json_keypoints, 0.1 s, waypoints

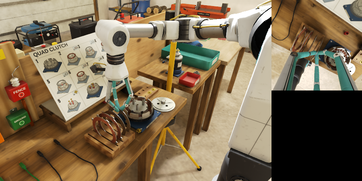R 457 -45 114, 0 0 -100, -4 -100 0, 0, tips 0 -7 198, 4 3 198, -4 3 199. Base. Camera 59 414 591, 48 -69 -54, -82 -57 0
{"arm": {"points": [457.3, -45.4, 234.3, 457.4, -34.8, 114.3, 456.5, -54.8, 114.2], "thumb": [0.0, -6.7, 198.5], "index": [3.7, 2.6, 198.5], "middle": [-4.3, 2.6, 198.7]}, "base": [0.0, 0.0, 0.000]}

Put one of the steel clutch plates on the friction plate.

{"arm": {"points": [457.7, -44.6, 261.1, 457.7, -26.3, 141.1, 456.6, -62.7, 141.1], "thumb": [0.0, 8.9, 192.4], "index": [-14.7, -8.5, 188.7], "middle": [15.3, -9.3, 188.7]}}
